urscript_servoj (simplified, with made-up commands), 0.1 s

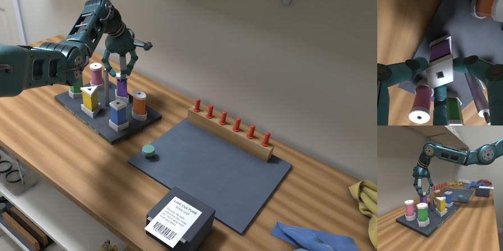R joints -27 56 49 -22 -71 -146, 656 250 118, 1 0 -100, -99 11 -1, 36, tips 0 -28 152, 22 13 152, -22 13 152. Torso joints 686. Base. Camera -79 -485 711, 68 41 -61, 58 -81 10
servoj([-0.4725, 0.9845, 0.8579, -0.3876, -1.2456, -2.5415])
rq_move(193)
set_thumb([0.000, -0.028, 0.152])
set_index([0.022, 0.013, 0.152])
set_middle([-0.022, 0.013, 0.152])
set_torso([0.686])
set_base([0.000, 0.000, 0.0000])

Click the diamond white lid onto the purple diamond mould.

servoj([-0.4723, 0.9788, 0.8483, -0.3897, -1.2302, -2.5352])
rq_move(219)
set_thumb([0.000, -0.016, 0.147])
set_index([0.011, 0.003, 0.146])
set_middle([-0.010, 0.003, 0.146])
set_base([0.000, 0.000, -0.0003])
